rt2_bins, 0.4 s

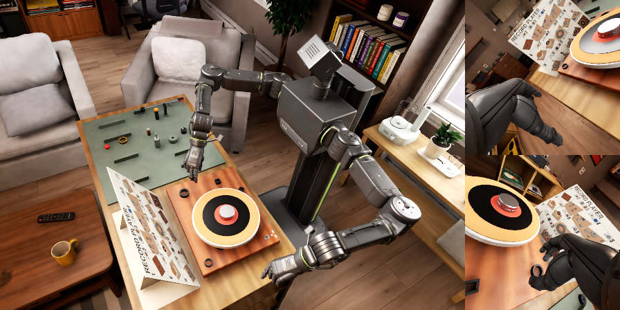R 559 -22 146, -1 1 -100, 70 71 0, 43, tips 13 14 104, 20 75 105, 5 64 105, -8 33 55, -18 33 50. L 515 460 177, 0 0 -100, -94 35 0, 53, tips 13 6 105, 13 -84 105, 5 -37 62, -8 -33 55, -18 -33 50. Base. Camera 853 689 1067, -37 -58 -73, -88 48 6

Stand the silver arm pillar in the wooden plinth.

0 140 56 126 128 128 128 132 128 129 128 128 123 128 128 129 128 128 129 128 128 128 128 128 128 128 128 128 128 86 128 128 128 128 128 128 128 128 128 128 128 128 128 128 128 128 128 128
